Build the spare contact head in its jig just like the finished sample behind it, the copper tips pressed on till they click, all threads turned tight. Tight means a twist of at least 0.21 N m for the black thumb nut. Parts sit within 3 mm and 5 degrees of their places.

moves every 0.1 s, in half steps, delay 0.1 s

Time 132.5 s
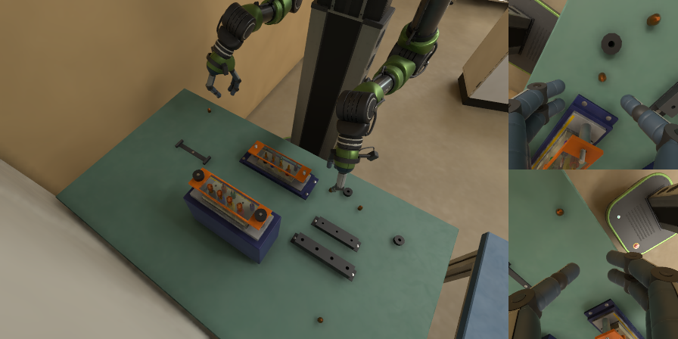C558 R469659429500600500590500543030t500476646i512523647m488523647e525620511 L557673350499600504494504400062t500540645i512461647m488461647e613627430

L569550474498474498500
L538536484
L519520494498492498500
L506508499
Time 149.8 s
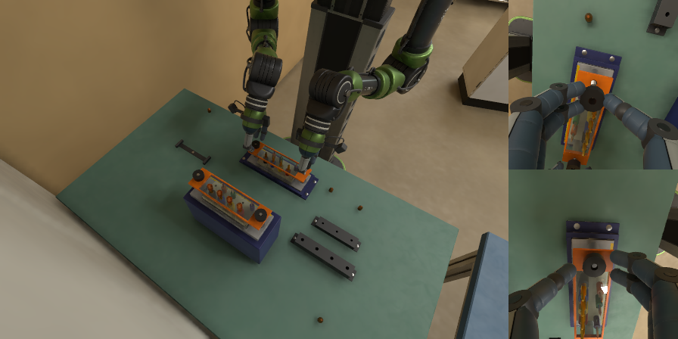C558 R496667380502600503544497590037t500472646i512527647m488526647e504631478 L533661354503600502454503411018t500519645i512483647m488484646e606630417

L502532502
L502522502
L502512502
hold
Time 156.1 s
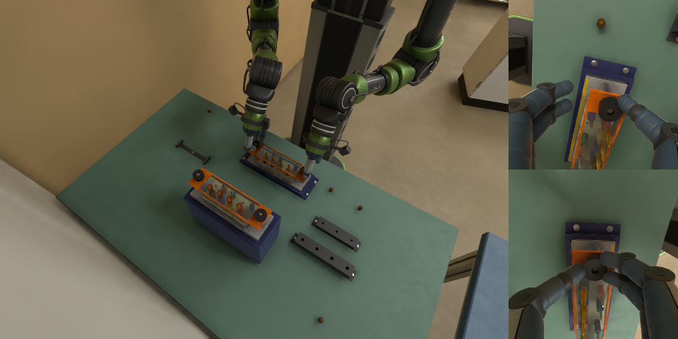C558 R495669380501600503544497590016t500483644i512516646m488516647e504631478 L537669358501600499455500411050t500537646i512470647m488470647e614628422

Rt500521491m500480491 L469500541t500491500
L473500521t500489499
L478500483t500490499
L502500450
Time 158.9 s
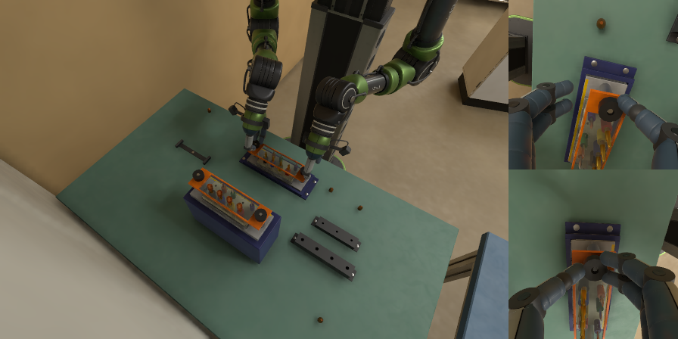C558 R496669380501600503544497590016t500483644i512516646m488516646e504631478 L537669358501600499455500411050t500537646i512470647m488470647e614628423

L469502541t500491500
L473502521t500489499
L478500483t500490499
L482500460t500494499
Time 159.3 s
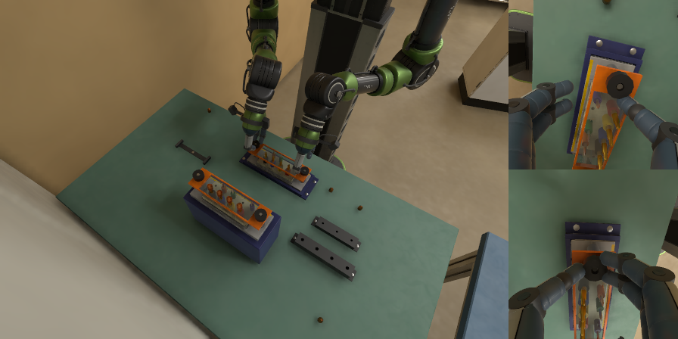C558 R495669380502600503544497590016t500483644i512516646m488516646e504631478 L531669363501600500454500411046t500533646i512470647m488470647e614629419

L488498464t500501500
Lt500503500
Lt500504500
hold
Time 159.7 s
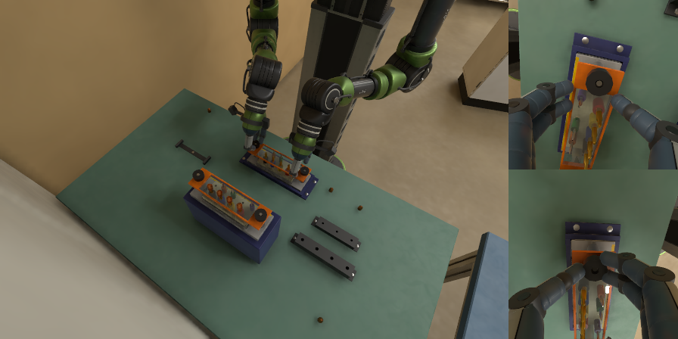C558 R495669380502600503544497590016t500483644i512516646m488516646e504631478 L529669358501600500454500411043t500529645i512470647m488470647e609630418

Lt500501500
L506500499
L536500484
L569500474
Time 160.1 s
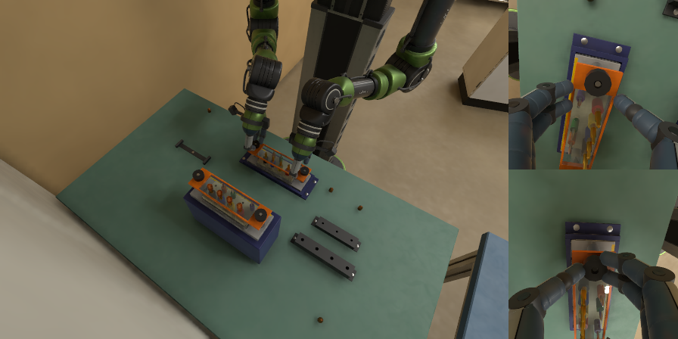C558 R495669380501600503544497590016t500483644i512516646m488516646e504631478 L529669358500600500454500411045t500532645i512470647m488470647e609630418

L580500491
L566500520
L531500530
L495500524
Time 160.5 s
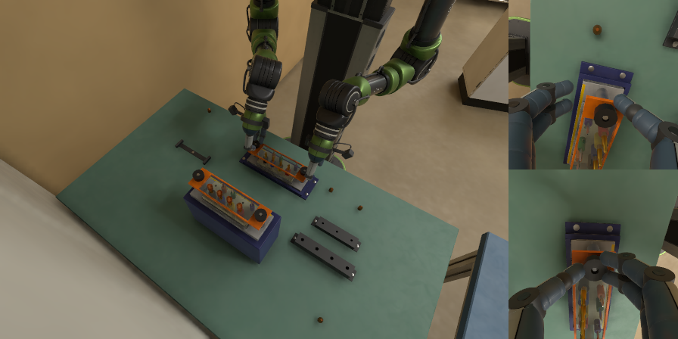C558 R495669380501600503544497590016t500483644i512516646m488516646e504631478 L540669357500600500454500411045t500532645i512470647m488470647e614628424

L472500513
L461500510
L458500519500502502500
L458500529t500495500
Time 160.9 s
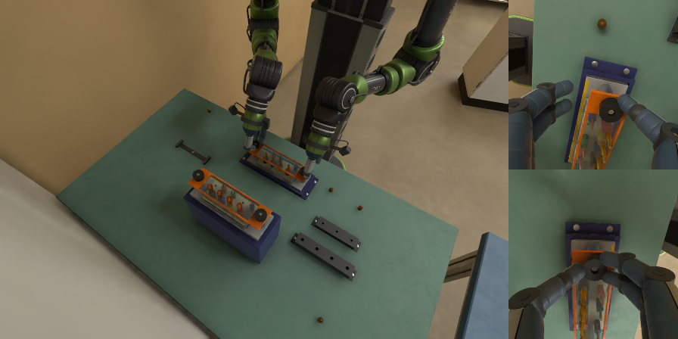C558 R496669380501600503544497590016t500483644i512516646m488516646e504631478 L537669358501600499455500411051t500537646i512470647m488470647e615628423

L465500538t500491499
L472500535t500489499
L475500503t500489499
L486500466t500491499
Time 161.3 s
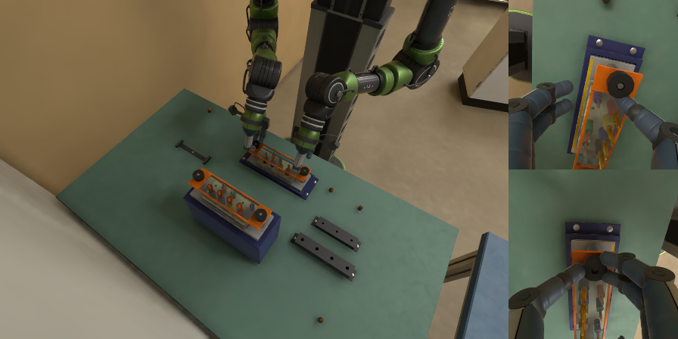C558 R495668380501600503544497590016t500483644i512516646m488516646e504631478 L531669363500600499454499411044t500530645i512470647m488470647e614629419

L521500442t500499500
L559500444t500503500
L575498478
L567498516t500503500
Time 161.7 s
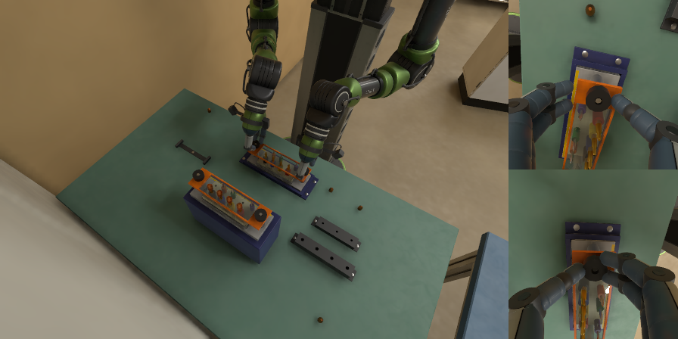C558 R495669380502600503544497590016t500483644i512516646m488516646e504631478 L537670355500600500454500411043t500530645i512470647m488470647e612629423

L531498528
L495500524
L470500513
L461500510
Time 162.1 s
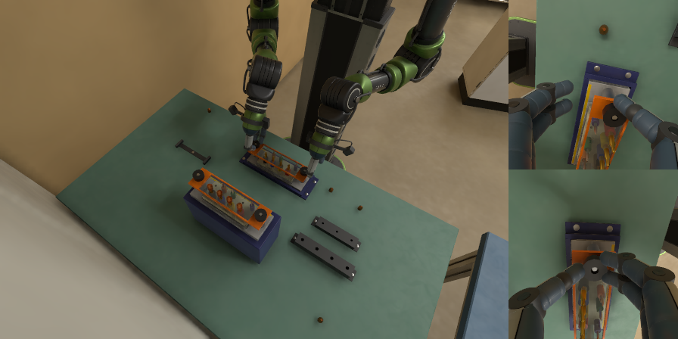C558 R496669380501600503544497590016t500483644i512516646m488516646e504631478 L540669359500600499454499411045t500532645i512470647m488470647e617627425

L458500519
L460500530t500495500
L465500538t500491500
L472500535t500488499
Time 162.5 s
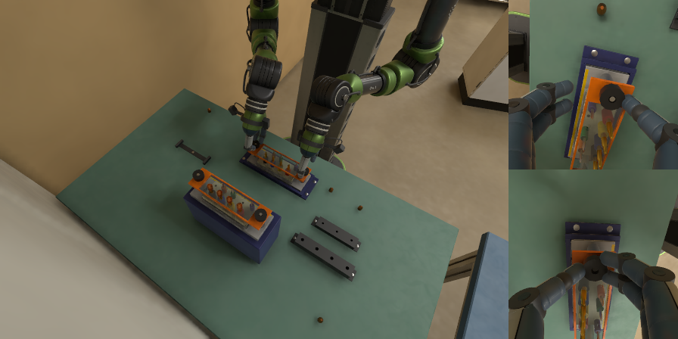C558 R495669380501600503544497590016t500483644i512516646m488516646e504631478 L533669361500600499454499411053t500539646i512470647m488470647e614629421

L475500503t500488499
L484500466t500491498
L521500442t500499500
L559500444t500503500
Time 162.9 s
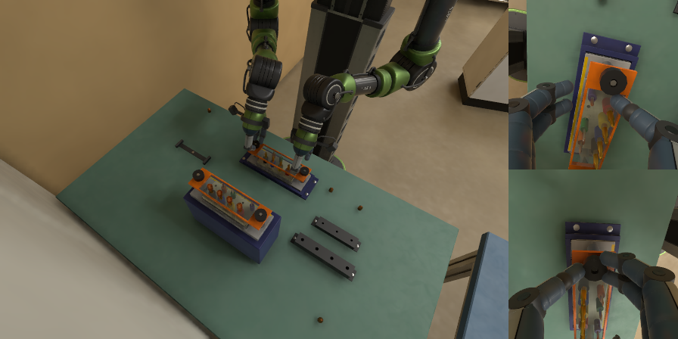C558 R495669380501600503544497590016t500483644i512516646m488516646e504631478 L530669360500600499454499411040t500527645i512470647m488470647e612629419

L577500479t500504501
L567498516t500503500
L531498528
L495500524t500501500
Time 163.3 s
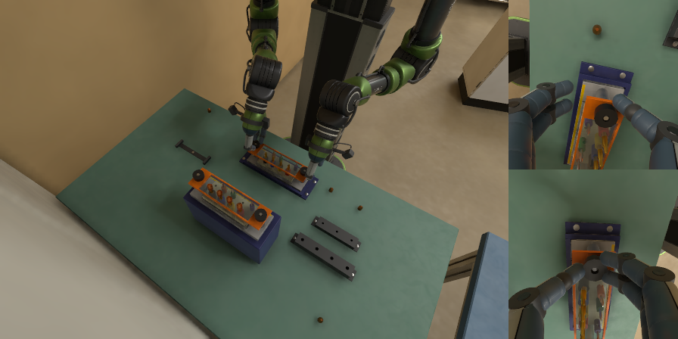C558 R496669380501600503544497590016t500483644i512516646m488516646e504631478 L540669357500600500454500411044t500531645i512470647m488470647e614628425

L470500513
L461500510
L458500519
L458500529
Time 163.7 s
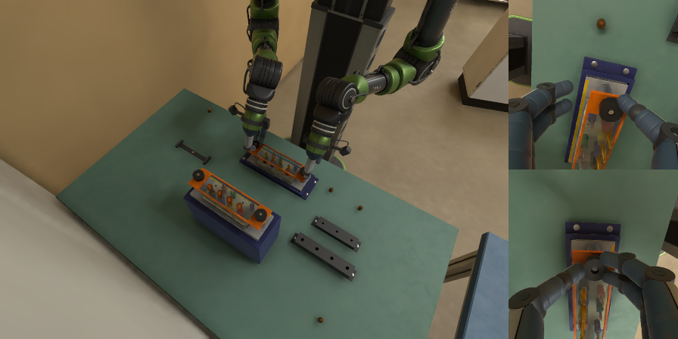C558 R496669380501600503544497590016t500483644i512516646m488516646e504631478 L537669358500600499455499411051t500537646i512470647m488470647e615628424

L463500538t500491499
L472500535t500489499
L475500503t500489499
L486500466t500491499
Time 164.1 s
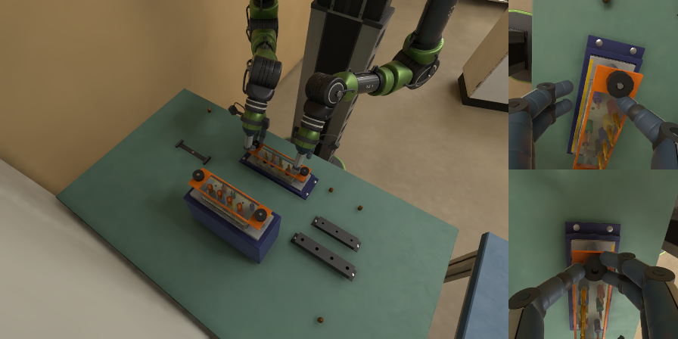C558 R495669380502600503544497590016t500483644i512516646m488516646e504631478 L531670363500600499454499411046t500532646i512470647m488470647e614629420

L521500442t500499500
L559500444t500503500
L575500478
L567500516t500503500
